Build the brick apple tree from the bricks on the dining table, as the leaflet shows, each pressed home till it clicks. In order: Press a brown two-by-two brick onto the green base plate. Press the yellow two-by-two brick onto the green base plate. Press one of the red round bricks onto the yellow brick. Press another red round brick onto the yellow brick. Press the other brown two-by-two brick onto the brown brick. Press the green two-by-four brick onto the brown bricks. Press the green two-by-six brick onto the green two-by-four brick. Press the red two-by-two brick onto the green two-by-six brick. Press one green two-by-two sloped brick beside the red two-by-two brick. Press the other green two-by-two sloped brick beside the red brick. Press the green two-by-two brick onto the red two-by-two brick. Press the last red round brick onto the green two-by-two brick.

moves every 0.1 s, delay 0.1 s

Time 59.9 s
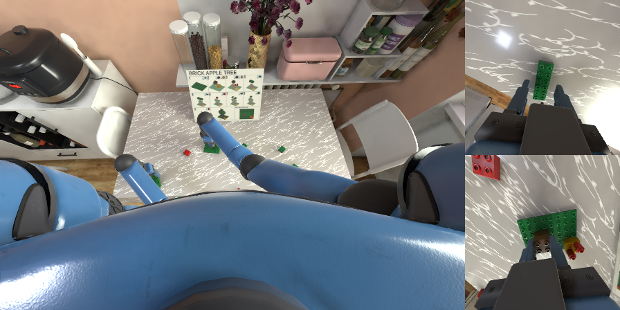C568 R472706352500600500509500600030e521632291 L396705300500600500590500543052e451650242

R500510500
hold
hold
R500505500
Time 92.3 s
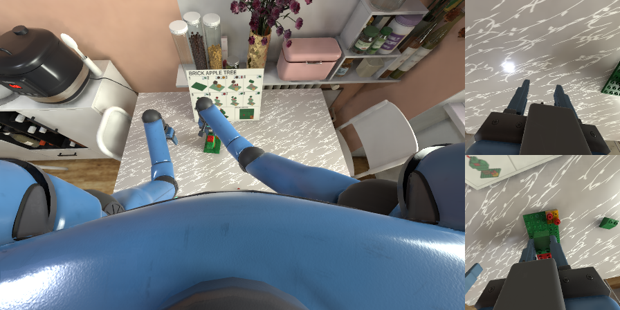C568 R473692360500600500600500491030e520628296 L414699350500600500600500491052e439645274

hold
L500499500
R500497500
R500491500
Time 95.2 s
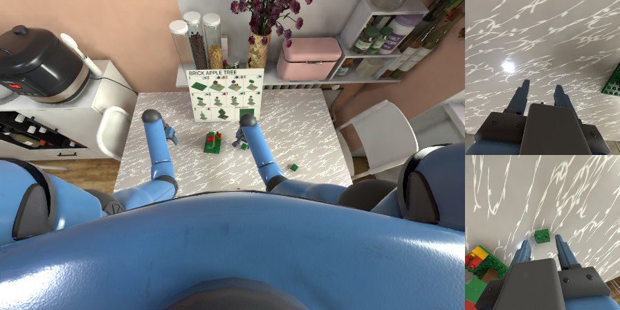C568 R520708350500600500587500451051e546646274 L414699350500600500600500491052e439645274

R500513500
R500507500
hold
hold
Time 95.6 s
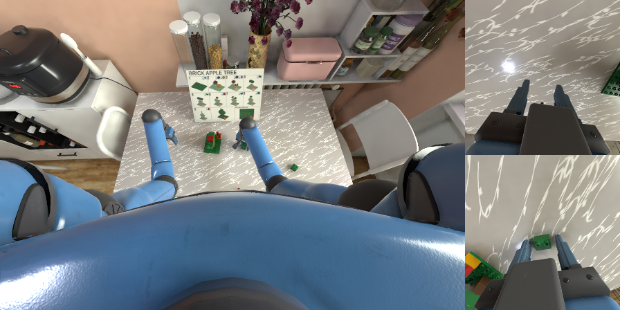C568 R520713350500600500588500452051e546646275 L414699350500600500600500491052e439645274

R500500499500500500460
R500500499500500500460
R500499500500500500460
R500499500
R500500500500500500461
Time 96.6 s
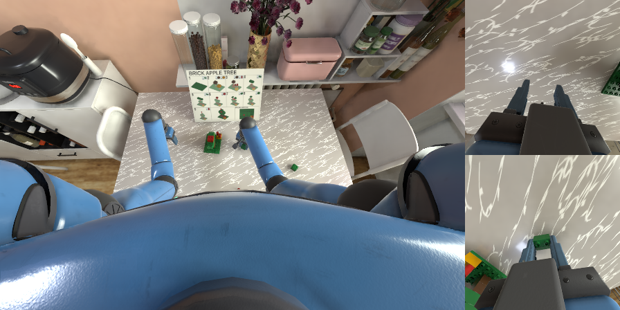C568 R520711350500600500588500452030e546646275 L414699350500600500600500491052e439645274

R488470498500497500500
R475471496500493500500
R463474494500491500500
R456476493499490500500
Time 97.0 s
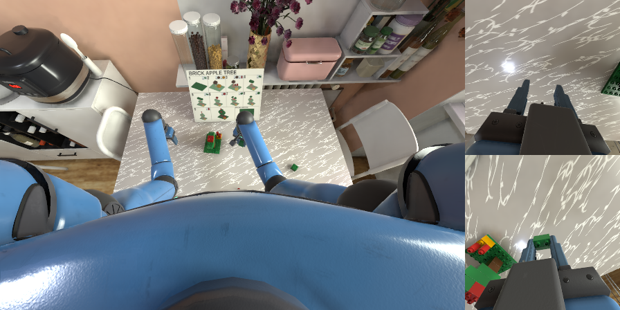C568 R514699349500600501590500457030e544646275 L414699350500600500600500491052e438645274

R454475494499489500500
R454475493500489500500
R454476493500489501500
R455482493500489501500
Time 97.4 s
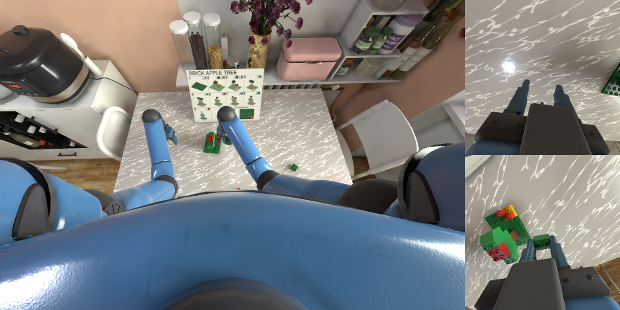C568 R494688346501600500596499472030e536643279 L414699350500600500600500491052e439645274

R456488493500489500500
R464498495500491500500
R474507497500494501500
R486513498500497501500
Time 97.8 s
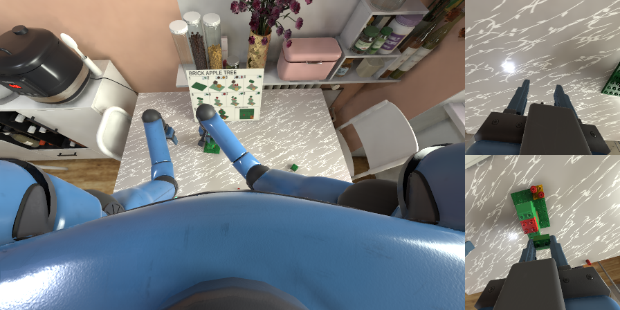C568 R475683343501600500599499488030e526638283 L414699350500600500600500491052e439645274

R495515499
R499512499
R500508500
R500504500500499500500
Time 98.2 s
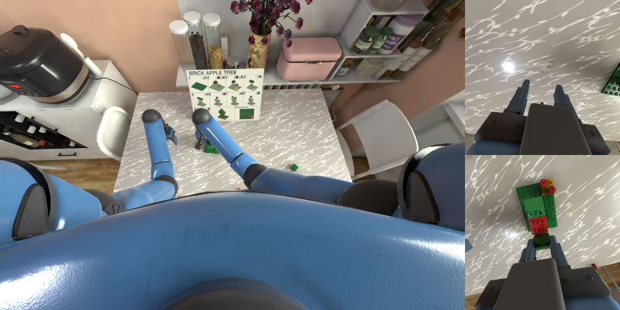C568 R471689342500600500600500490030e524637283 L414699350500600500600500491052e438645274

R500501500
R500500500500500500500
hold
hold
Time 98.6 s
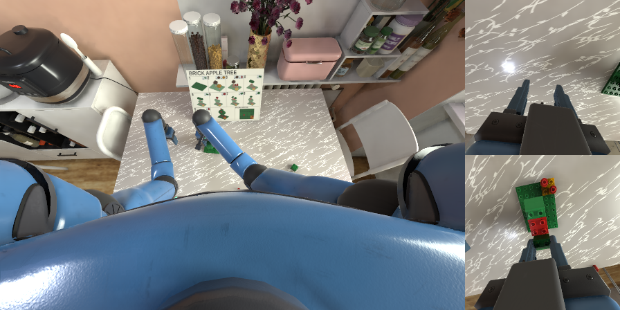C568 R471690343500600500600500491030e524637283 L414699350500600500600500491052e439645274

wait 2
R500500502
R500500503
R500500502
R501500501
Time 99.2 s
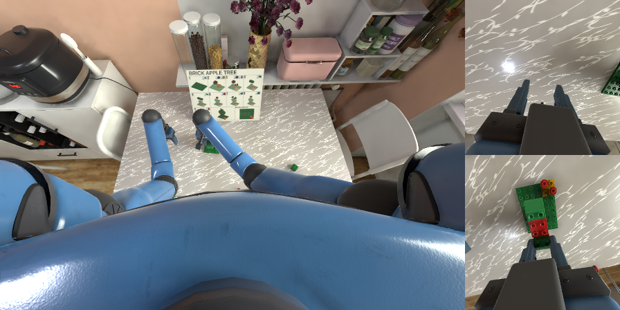C568 R471690343500600500600500491030e524637284 L414699350500600500600500491052e439645274

R501501501
R500502501
R500502501
R500502501
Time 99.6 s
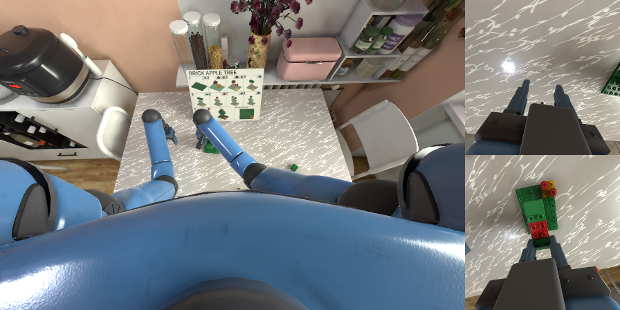C568 R471691344500600500600500491030e524637284 L414699350500600500600500491052e439645274

R500506501
R501510501
R501511501
R501512501
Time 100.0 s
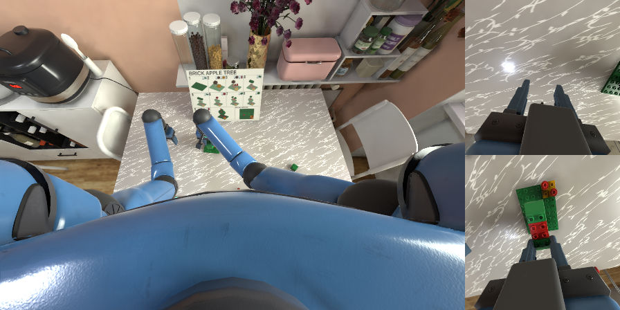C568 R471691345499600500600501491030e524637285 L414699351500600500600500491052e438645275

hold
hold
R501509501
R501510501
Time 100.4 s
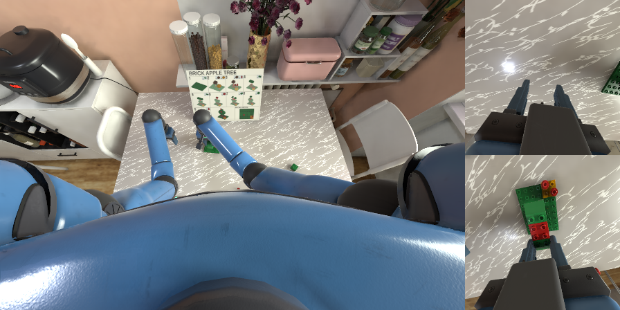C568 R471692345500600501600500491030e524637285 L414699351500600500600500491052e438645275

hold
hold
hold
R501505500
R501501500499500500513
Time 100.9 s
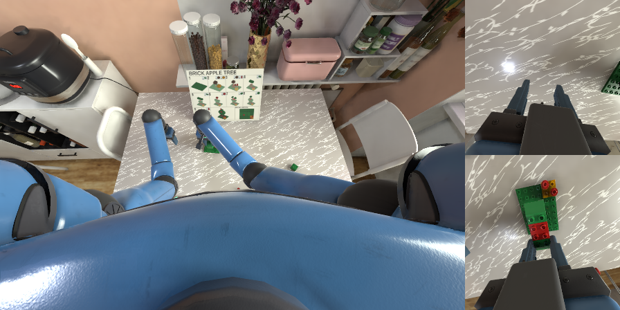C568 R471692345500600501600500491030e524636285 L414699351500600500600500491052e438645275

R500500500
hold
hold
R500497499
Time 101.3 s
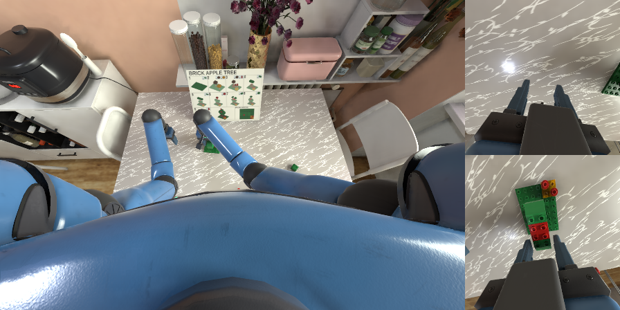C568 R471692344500600500600500491043e524637284 L414699350500600500600500491052e439645274

R501490499
R502483500
R509482498500502500500
R519484495500503500508
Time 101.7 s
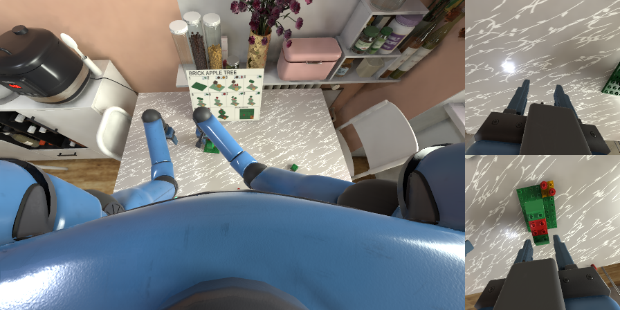C568 R472687344500600500600500490043e524637284 L414699350500600500600500491052e439645274

R534492492500505500500
R546499490500506500500
R551504488500507499500
R552507487500508499500
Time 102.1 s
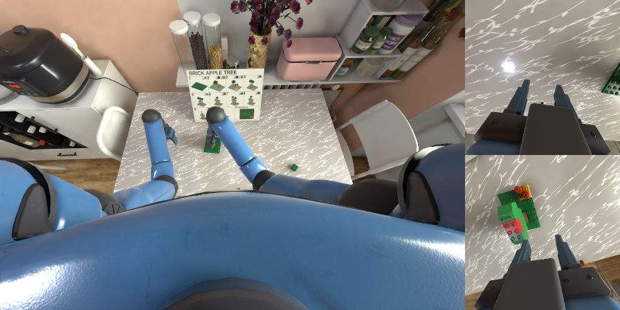C568 R488684340499600500598501483051e533642278 L414699350500600500600500491052e439645274

R553509487500508500500
R553510488500507500500
R553510488499507499500
R552509488499508499500
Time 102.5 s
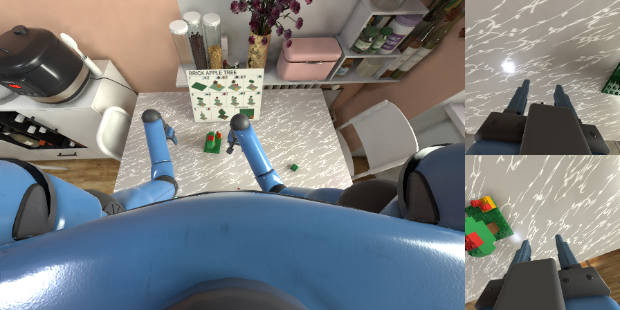C568 R512688335499600500596501471051e546648267 L414699350500600500600500491052e439645274

R552509488500508499500
R553510488500507499500
R553510488500507499500
R552509488500508499500
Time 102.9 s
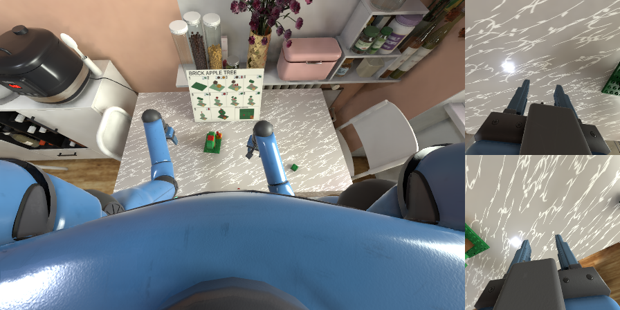C568 R535692329499600500592500460051e554650255 L414699350500600500600500491052e438645274

R553509488500508499500
R553509488500507499500
R553509488500507499500
R553509488500508499500
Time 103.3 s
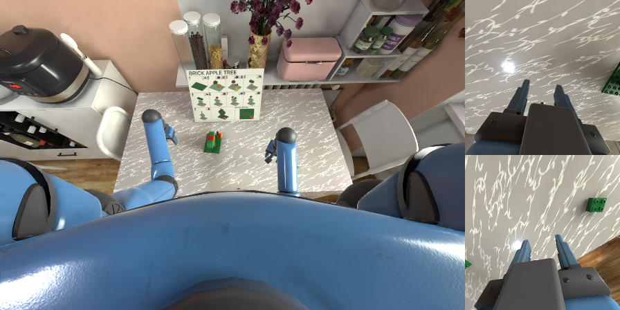C568 R558696324499600500587500450051e556650246 L414699350500600500600500491052e439645274

R552509488500507499500
R550509489500507499500
R544508491500506499500
R535507493500505499500
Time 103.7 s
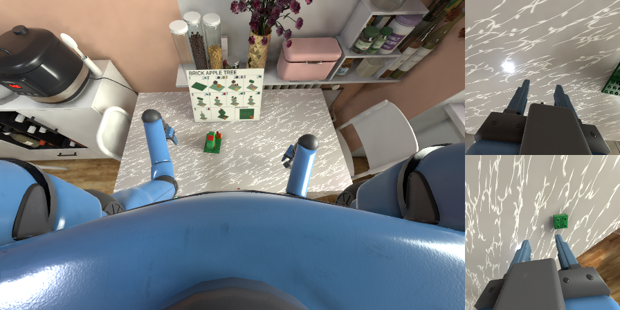C568 R580699319499600500580501441051e554650244 L414699350500600500600500491052e439645274

R525508495500504499500
R517510497
R509509498500501499500
R504506499
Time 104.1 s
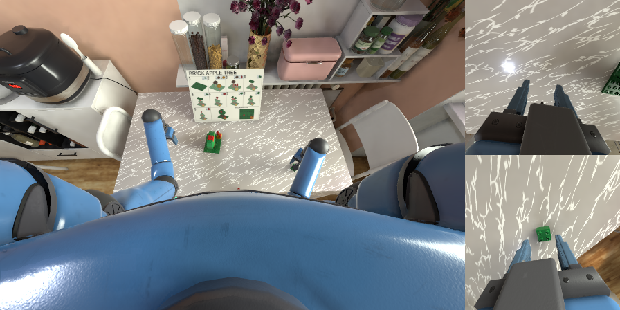C568 R590703317500600500578500437051e554650246 L414699350500600500600500491052e438645274

R501503500
R500502500
R500501500
hold
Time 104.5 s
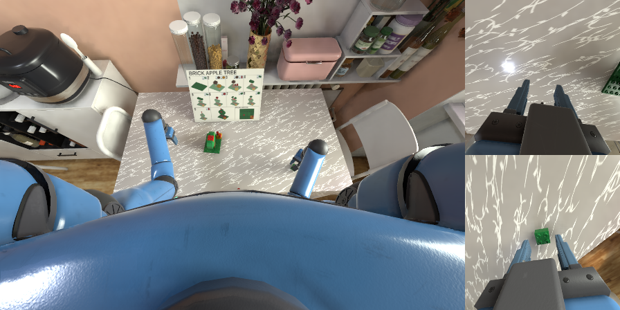C568 R591705317500600500577500437051e554650245 L414699350500600500600500491052e439645274

hold
R500509500
R500519500
R500518500
R500513500
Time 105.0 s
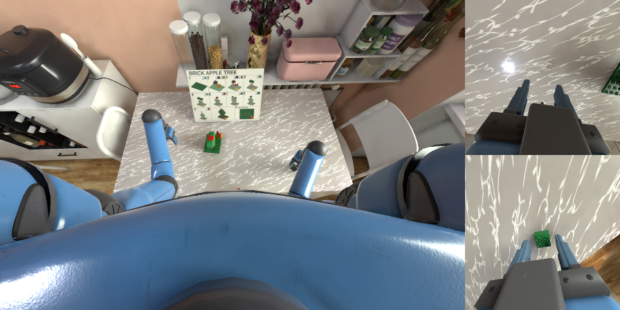C568 R591709317500600500577500437051e554650246 L414699350500600500600500491052e439645274

R500507500
hold
hold
R500499499500500500460
R500499500500500500460
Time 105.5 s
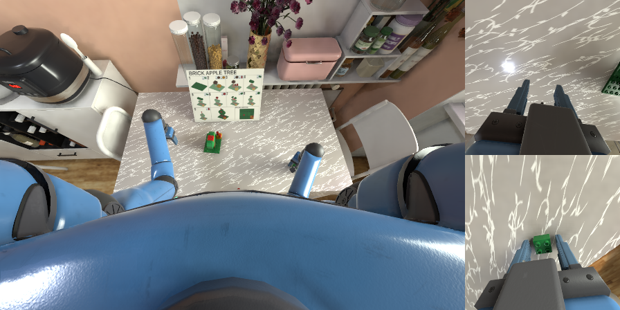C568 R591713317500600500577500437051e554650246 L414699350500600500600500491052e439645274

R500500500500500500460
R500500500500500500460
R500500500500500500469
hold
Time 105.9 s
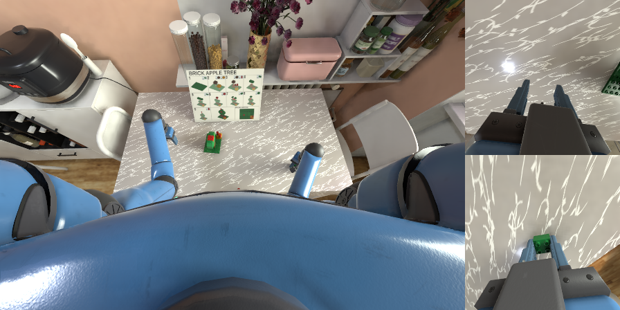C568 R591713317500600500577500437031e554650245 L414699350500600500600500491052e439645274

R500498500
R500491500
R499484500
R496477501
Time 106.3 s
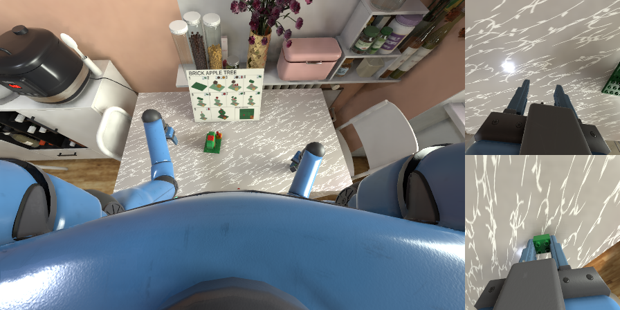C568 R591710317500600500577500437030e554650245 L414699350500600500600500491052e438645274

R490475502500499500500
R477480506500496500500
R464487511500494501500
R456491513500494501500
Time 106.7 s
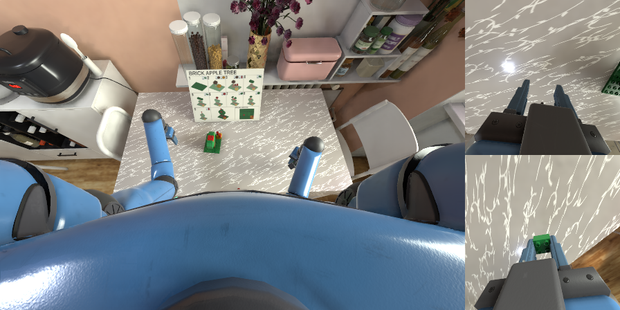C568 R583701319501600500580500440030e554650245 L414699350500600500600500491052e438645274

R452491514500493500500
R451491515500493501500
R451491515500493501500
R451491514500493501500
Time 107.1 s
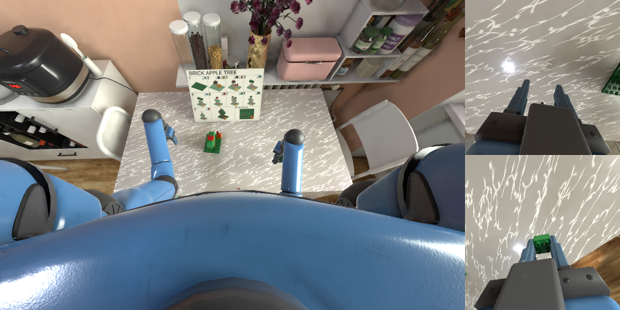C568 R562697325501600500586500448030e556650246 L414699350500600500600500491052e439645274

R451491514500493501500
R451491515500493501500
R450491515500493501500
R450491515500493501500
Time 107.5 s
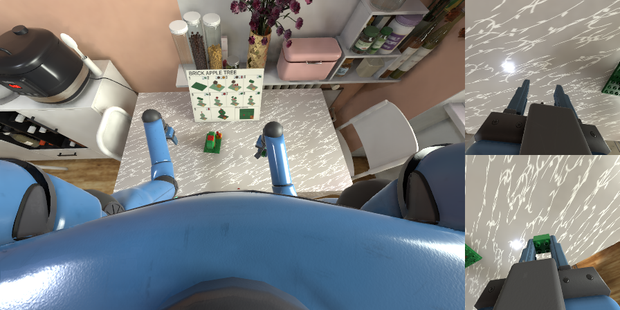C568 R541693331501600500591499458030e555650253 L414699350500600500600500491052e438645274

R450490515500493501500
R451491515500493501500
R451491515500493501500
R451490515500493500500
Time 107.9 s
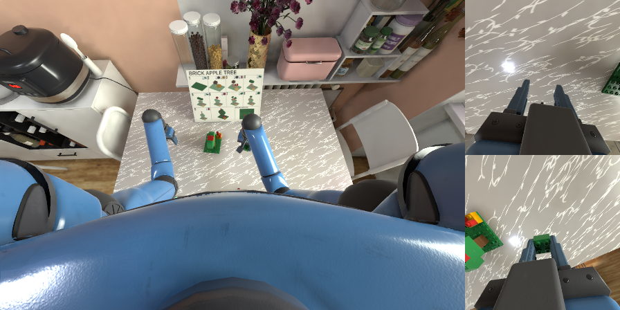C568 R519689338500600500595500468030e549649264 L414699350500600500600500491052e439645274

R450490515500493500500
R451491514500493501500
R451490514500493501500
R452490514500493501500
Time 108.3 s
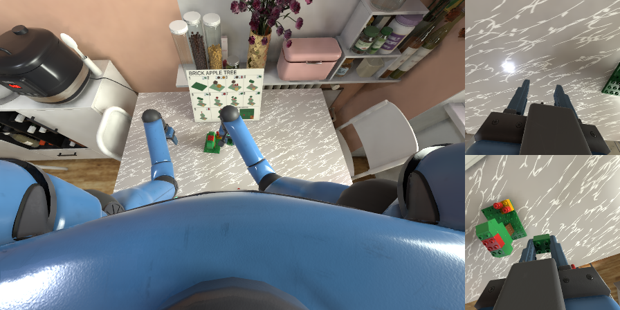C568 R497685344500600500598499478030e539644276 L414699350500600500600500491052e439645274

R454492514500493501500
R460494512500494500500
R468497509501495500500
R478502506501497501500
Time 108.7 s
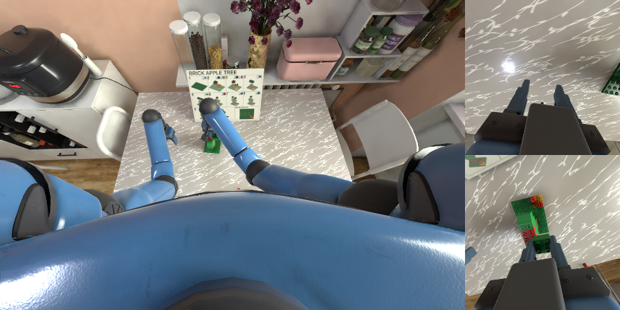C568 R478682350501600500599499488030e527636287 L414699350500600500600500491052e439645274

R486506504500498501500
R493507502
R497506501
hold
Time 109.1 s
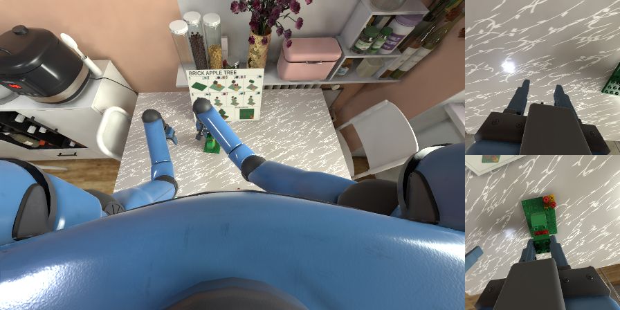C568 R472684351500600500600500491030e522633290 L414699350500600500600500491052e439645274

R500501500
hold
hold
hold
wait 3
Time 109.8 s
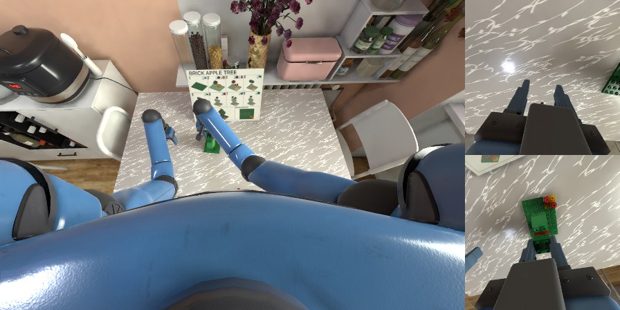C568 R472685351500600500600500491030e522633290 L414699350500600500600500491052e439645274

hold
R500500500
R500501501
R501502501
R501502501
R500502501
R500502501
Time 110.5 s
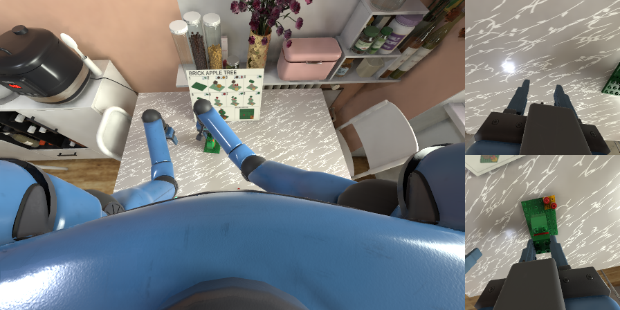C568 R472686352500600500600500491030e522633290 L414699350500600500600500491052e439645274

R501506501
R501510500
R501511500
R501510500
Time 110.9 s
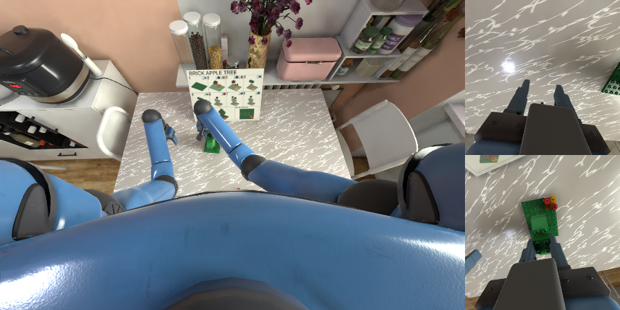C568 R472687353500600500600500491031e522633291 L414699350500600500600500491052e438645275

hold
hold
R501505500
R501501500500500500513
R501500500
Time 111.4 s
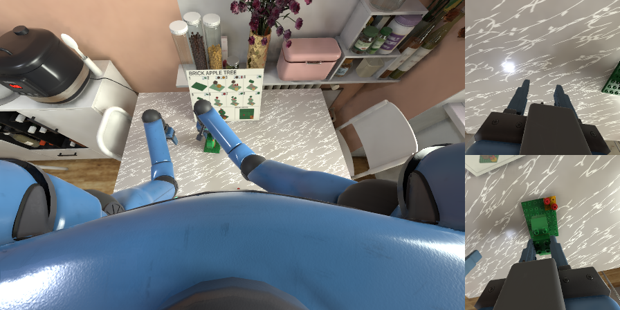C568 R472687353500600500600500491030e522633291 L414699350500600500600500491052e438645275

hold
hold
R500499499
hold
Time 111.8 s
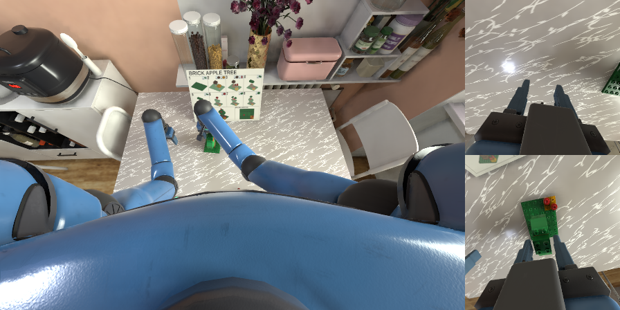C568 R472687352500600500600500491043e522633290 L414699350500600500600500491052e439645274

R500498500
R500491500
R501484499
R504481493500502500500
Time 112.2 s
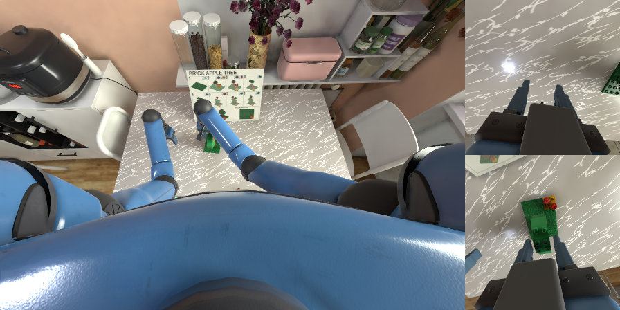C568 R472685352500600500600500491043e522633290 L414699350500600500600500491052e439645274

R509484484500504500492
R515492473500506500500
R521500463500509500500
R524508458500510500500
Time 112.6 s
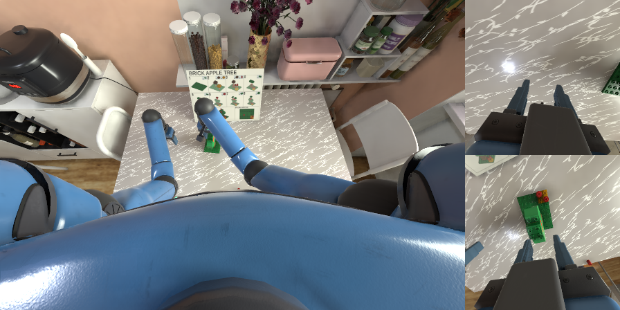C568 R476679345500600500599501485043e526637285 L414699350500600500600500491052e439645274

R525514456499510499500
R525517456499510499500
R524518457499511500500
R524518457499511500500
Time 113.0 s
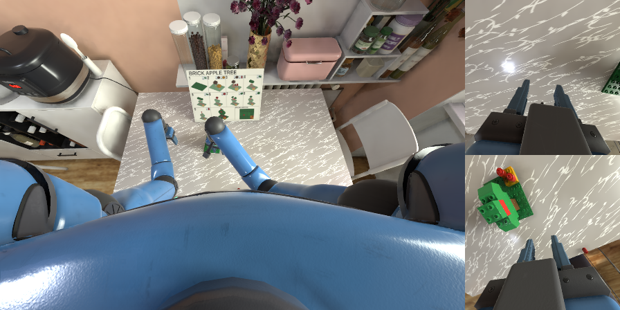C568 R487684327500600501595500470035e538646268 L414699350500600500600500491052e438645274

R525518457500510500500
R525518457500510500500
R524518457499510500500
R523517459499510500500
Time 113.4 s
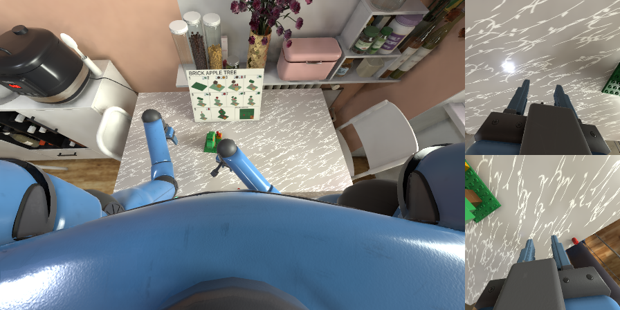C568 R498692307500600501589501455035e553650251 L414699350500600500600500491052e439645274

R522516462500510500500
R519514468500508500500
R515512474500506500500
R510511482500504500500
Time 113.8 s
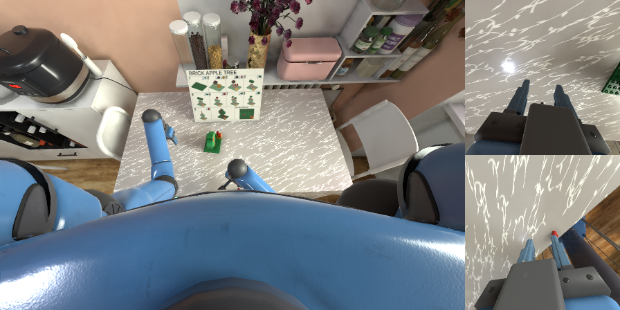C568 R507699291500600501582501442035e567649238 L414699350500600500600500491052e438645274

R506511490499502500500
R503509495499501500500
R501506498500501500500
R500504499
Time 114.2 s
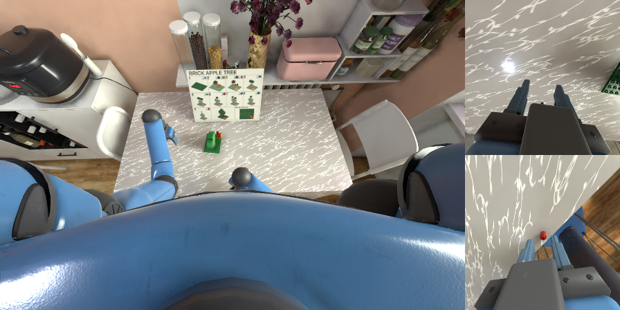C568 R511704285500600500579500439035e572648235 L414699350500600500600500491052e438645274

hold
hold
hold
R500509499
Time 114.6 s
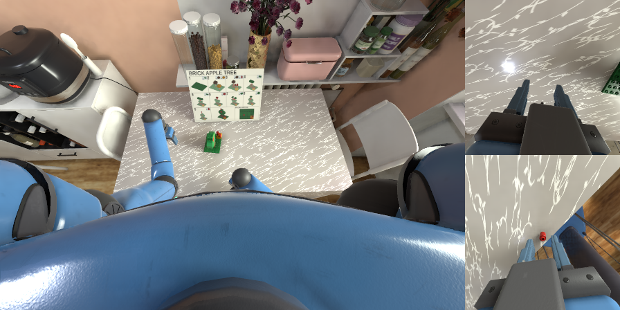C568 R511705285500600500579500438035e572648235 L414699350500600500600500491052e439645274

R500519498
R501518499
R501513500
R500507500
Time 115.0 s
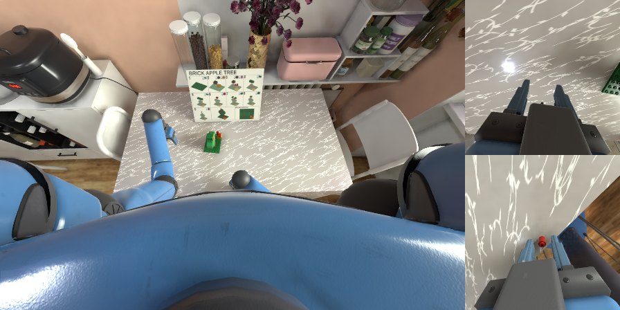C568 R511711285500600500579500438035e573648234 L414699350500600500600500491052e439645274

hold
hold
R500499500500500500464
hold
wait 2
